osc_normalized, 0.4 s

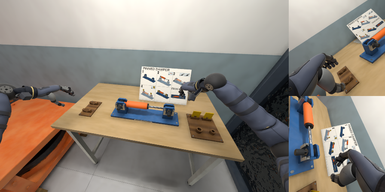R 618 -246 205, 28 -23 -93, 81 57 10, 30, tips 15 24 124, 24 69 125, 7 69 125, -10 40 66, -21 39 60. L 579 479 203, 26 -25 -93, -88 34 -34, 62, tips 15 -9 124, 21 -86 125, 4 -85 125, -13 -86 121, -27 -88 109. Head 1 37. Camera 137 2 569, 80 2 -60, 2 -100 0

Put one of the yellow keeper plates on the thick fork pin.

[0.000, -0.292, -0.137, 0.412, 0.167, -0.474, 0.58, -0.001, 0.023, 0.000, 0.000, -0.035, 0.000, 0.003, -0.039, 0.001, 0.000, 0.000, 0.000, 0.000, 0.000, 0.000, 0.000, 0.000, 0.000, 0.000, 0.000, 0.000, -0.29, 0.000, 0.000, 0.000, 0.000, 0.000, 0.000, 0.000, 0.000, 0.000, 0.000, 0.000, 0.000, 0.000, 0.000, 0.000, 0.000, 0.000]
